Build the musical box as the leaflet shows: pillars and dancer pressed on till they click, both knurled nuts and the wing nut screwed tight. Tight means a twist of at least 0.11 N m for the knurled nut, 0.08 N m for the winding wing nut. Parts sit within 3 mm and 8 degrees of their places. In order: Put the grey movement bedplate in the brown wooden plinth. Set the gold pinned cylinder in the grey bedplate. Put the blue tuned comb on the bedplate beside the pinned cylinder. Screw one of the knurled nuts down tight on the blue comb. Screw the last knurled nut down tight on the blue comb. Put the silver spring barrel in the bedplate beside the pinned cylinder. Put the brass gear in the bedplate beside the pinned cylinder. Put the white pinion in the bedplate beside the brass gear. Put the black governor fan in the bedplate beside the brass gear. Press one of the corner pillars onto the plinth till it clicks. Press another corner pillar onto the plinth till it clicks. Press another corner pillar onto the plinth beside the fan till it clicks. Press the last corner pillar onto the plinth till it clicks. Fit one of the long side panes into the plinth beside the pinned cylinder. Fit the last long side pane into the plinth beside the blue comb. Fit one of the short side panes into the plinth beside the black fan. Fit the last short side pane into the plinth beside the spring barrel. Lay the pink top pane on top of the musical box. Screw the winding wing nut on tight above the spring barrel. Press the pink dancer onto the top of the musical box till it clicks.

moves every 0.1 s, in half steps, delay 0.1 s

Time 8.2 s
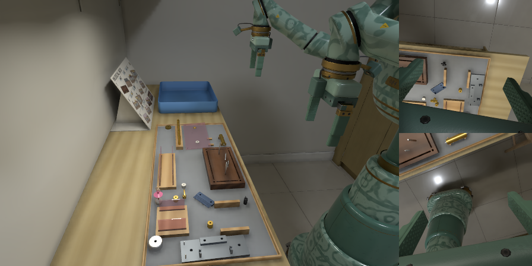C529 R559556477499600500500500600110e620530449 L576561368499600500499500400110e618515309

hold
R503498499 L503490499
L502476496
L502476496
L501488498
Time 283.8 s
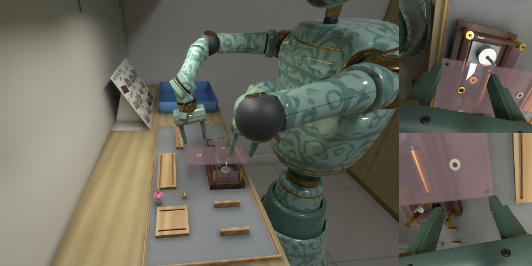C529 R502612435521598502403521488063e515535501 L543612417480598497403480488062e535545348

R505498445 L501500556500500500500
R505500462 L499498538e493508537
R504500479 L499498520
L499500506
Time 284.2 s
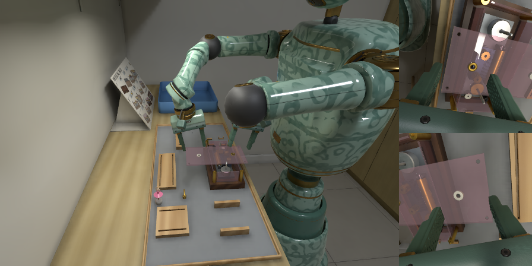C529 R503612425521598503403521488063e515537488 L543612428480598497403480488062e531545363

hold
hold
hold
R498504499 L501504498502502501500
R496508500500502500500 L501508498
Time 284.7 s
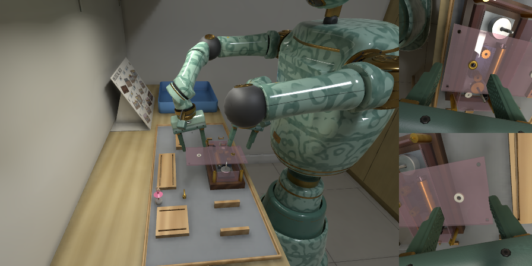C529 R503612424521598503403521488063e515537488 L543612428480598497403480488062e531545363

R496510498 L501510498
R497510501502502501500 L501510498
R497510501 L503510499500502500500
R498510499500502500500 L501510498
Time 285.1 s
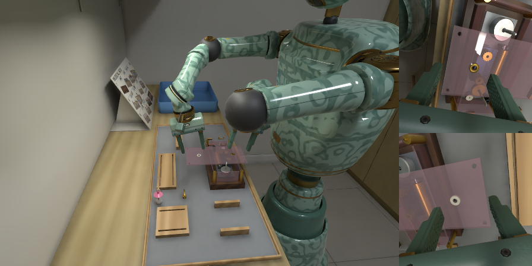C529 R502615424520598503403521490063e515539487 L543615428479598498403479489062e531547362

R501510498 L499512497
R501510498 L498510499502500501500
R502510501 L500510500
R502510501 L500510500
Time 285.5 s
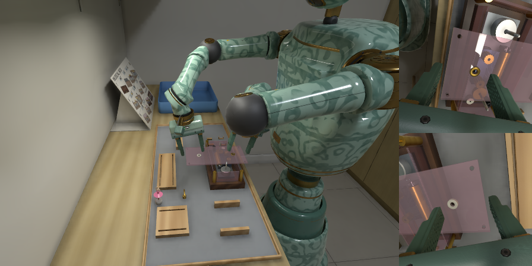C529 R502617424521598503403521490063e515540486 L543617427479598499403479489062e532549361

R502510501499502502500 L500510500
R503510499 L500510500
R504508500 L497510501
R504504500 L496506500
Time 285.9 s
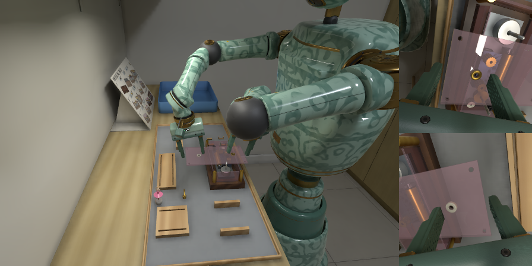C529 R502620424520598502402520491063e515542487 L542620427479598499403479489062e532551361

R506502501 L494500499
R511500501 L494498499
R511498501 L491498500
R509498500 L492500498
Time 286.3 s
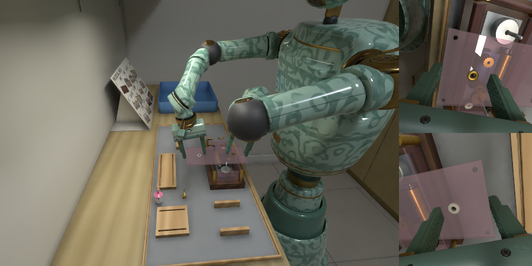C529 R503620424520598502402520491063e515542487 L541620427480598499403480489063e533552360

R509500500 L492500498
L492498498
R509500500
hold
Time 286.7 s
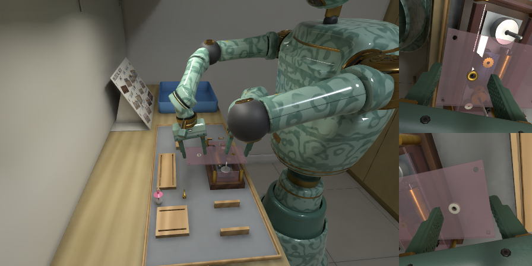C529 R503620424519598502402519491064e515542488 L541620427481598499402481490064e533552360

hold
hold
R512486499 L489486499
R513474500 L487474498
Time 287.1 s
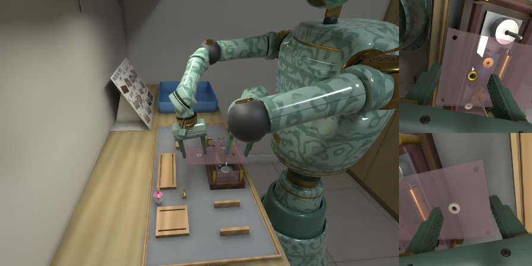C529 R503620424519598502402519491064e515542488 L541620427481598499402481490064e533552360

R513480500 L487478498
hold
hold
hold
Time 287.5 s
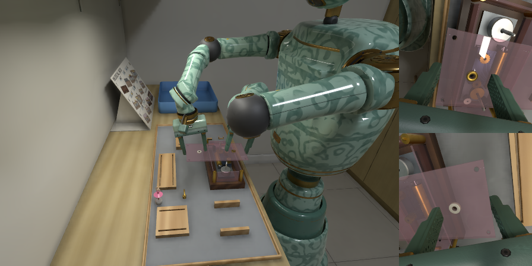C529 R504616424518598502402518491065e515539488 L541617427482598499402482490065e532549360

R513494500 L488492501
R513488500 L488486501
R513484497 L487482498
R513486497 L488480496497502505500
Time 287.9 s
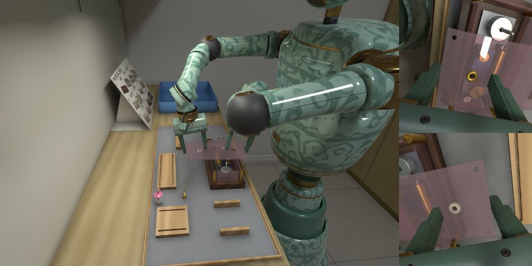C529 R504615425518598502402518491065e515538489 L541615427482598499402482490065e532548360

R513488504498508495500 L489484495497508505500
R515492510498516495500 L491490491499516506500
R516496512500520496500 L491492487502520505500
R516498512501522494500 L492494485502522505500
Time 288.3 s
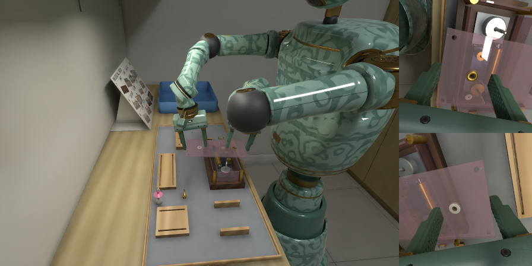C529 R504612426518598500402518499065e515536491 L541613426482598500402482498065e532546359

R518498513501526494500 L492496485499526506500e510512471
R519498516500528496500 L492496485499528506500e511512470
R521500517498528495500 L490496484500528504500
R521500515498530495500 L488496483500530504500
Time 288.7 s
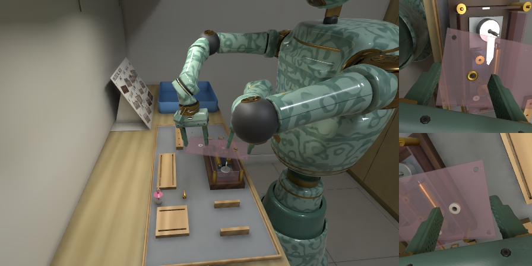C529 R505612430518598496403518518065e514534496 L542612422482598504403481518065e534548352

R523498516500532496500e502484523 L488496483502530505500
R524498514500532496500e503482526 L488496483502532505500
R526498515498532495500e503488526 L488496483502534505500
R528500516498534495500e504490529 L487498485502534505500
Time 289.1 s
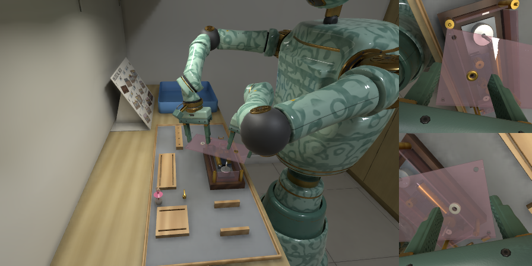C529 R507612434516598492410518540065e515531503 L542612418484598509410482540065e537550344

R527500513498534495500e505490527 L485498486502534505500
R530500512498536495500e505490527 L484498488502534505500
R530500512498536495500e505488522 L484498488502534505500
R530500511498534495500 L483498489502536505500
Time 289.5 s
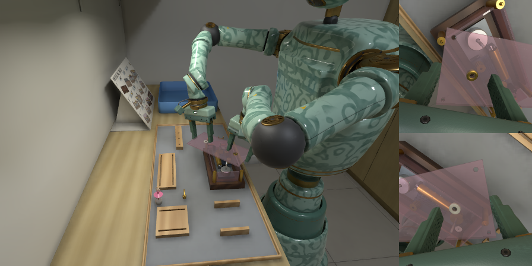C529 R511612438513598488424518562065e516528509 L540612415486598513423481561065e542551337

R530500508498534495500 L482498491502536505500
R532500507497536496500 L482500491503534504500
R530502506496534496500 L483500494503534504500
R531502504496534496500 L484500496503534504500
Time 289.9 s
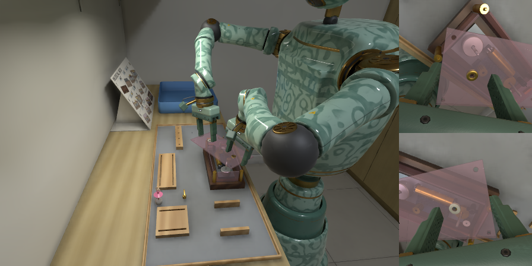C529 R515613442510598485442518580065e517525513 L538613411490598516442481579065e545552331

R532500503497534496500 L483498498503532504500
R530498499497532496500 L482498500503532504500
R528498498497530496500 L484500501505530503500
R526500497495528497500 L485498504505528503500
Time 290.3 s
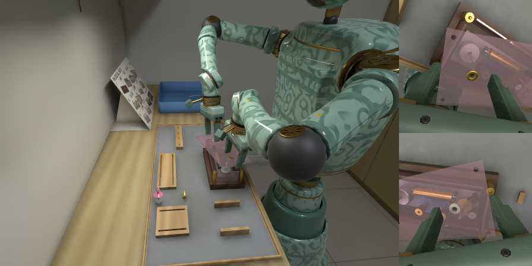C529 R520613444507598483463518591065e518522515 L535613409493598517462481591065e547551329

R524500496495526497500 L487496504504526502500
R522498495495526497500 L487496507504526502500
R521496493496524498500 L489498508505524503500
R520496492496520498500 L491498509505520503500
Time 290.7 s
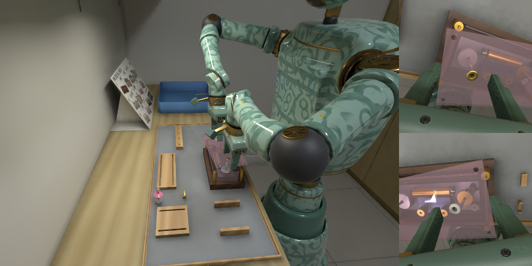C529 R525614446503598482481518596065e518521516 L532613408497598519480481596065e548551328

R513496491496512500500 L496496509504512500500
hold
L499496511
R501498489
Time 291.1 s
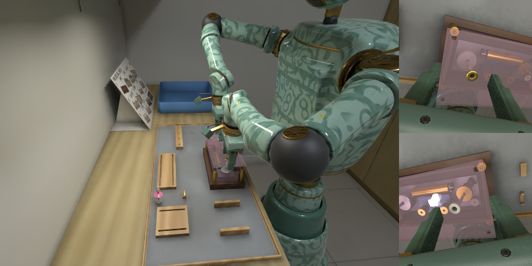C529 R527614446502598482488518598065e518520516 L531613408498598519487481597065e548551328

hold
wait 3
R506500492 L501500512
R510500494 L497500514
hold
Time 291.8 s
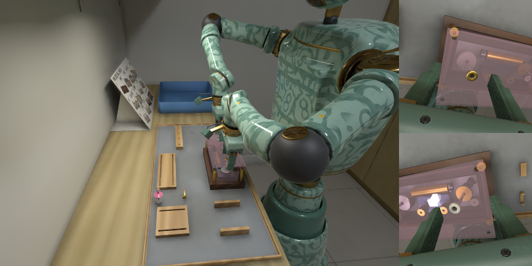C529 R527614446502598482488518598065e518520516 L531614408498598519487481597065e548552328

R504498491
L501498512505500503500
hold
hold
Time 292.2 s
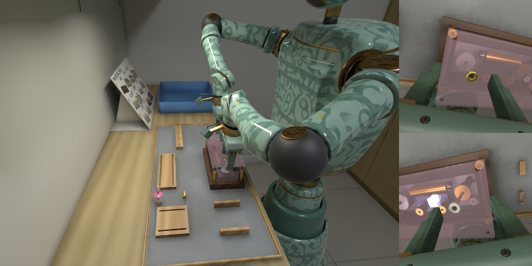C529 R527614446502598482489518598065e518520516 L531614408498598519488481597065e548552328

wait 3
R503498490
R503500490 L500500509
R505502489 L500502509
R505506489 L500504509
R503506490 L501506512
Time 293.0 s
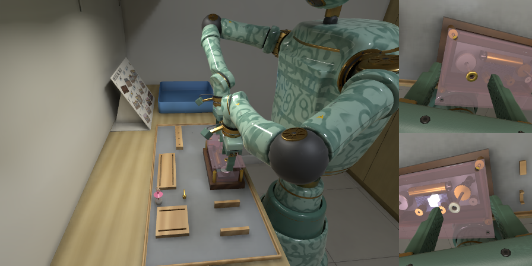C529 R528615446502598482489518598065e518521516 L531615408498598519488481597065e548552328

R503506490 L501506512
R503506490 L501506512
R503508490 L501506512
R503508490 L501506512
